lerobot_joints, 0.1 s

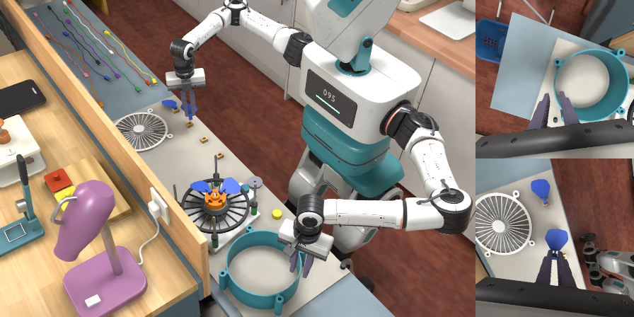R joints 110 86 -108 110 -86 91 -40, 368 -438 121, -2 4 -100, -90 44 3, 13. L joints 107 53 -111 101 -81 81 -107, 466 279 119, 0 0 -100, 47 -88 0, 26. Torso joints 344. Base. Camera 1010 739 1272, -41 -56 -72, -81 58 1
{"right_j1.pos": 109.8, "right_j2.pos": 86.2, "right_j3.pos": -108.4, "right_j4.pos": 110.0, "right_j5.pos": -86.1, "right_j6.pos": 90.8, "right_j7.pos": -40.4, "right_grip.pos": 10, "left_j1.pos": 107.3, "left_j2.pos": 53.0, "left_j3.pos": -111.0, "left_j4.pos": 101.2, "left_j5.pos": -81.1, "left_j6.pos": 81.1, "left_j7.pos": -106.7, "left_grip.pos": 20, "t1.pos": 343.5, "forward.pos": 0.0, "left.pos": 0.0, "turn_left.pos": 0.0}

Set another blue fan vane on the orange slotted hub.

{"right_j1.pos": 116.4, "right_j2.pos": 79.7, "right_j3.pos": -112.1, "right_j4.pos": 111.7, "right_j5.pos": -82.2, "right_j6.pos": 91.6, "right_j7.pos": -16.7, "right_grip.pos": 0, "left_j1.pos": 107.2, "left_j2.pos": 53.1, "left_j3.pos": -111.0, "left_j4.pos": 101.2, "left_j5.pos": -81.1, "left_j6.pos": 81.1, "left_j7.pos": -106.7, "left_grip.pos": 20, "t1.pos": 343.9, "forward.pos": -0.2, "left.pos": 0.0, "turn_left.pos": 0.0}
